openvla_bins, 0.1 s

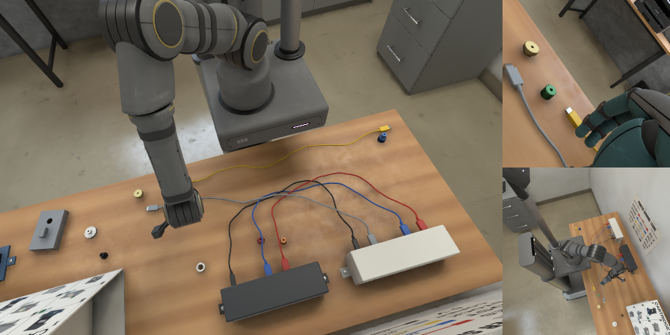R -172 93 742, 8 48 87, -45 -76 46, 31, tips 12 18 104, 18 62 105, 4 62 105. Base. Camera 769, -8 -48 -87

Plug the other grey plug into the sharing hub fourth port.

110 126 130 130 134 139 99 128 128 128 128 128 128 128 128 128 128 128 128
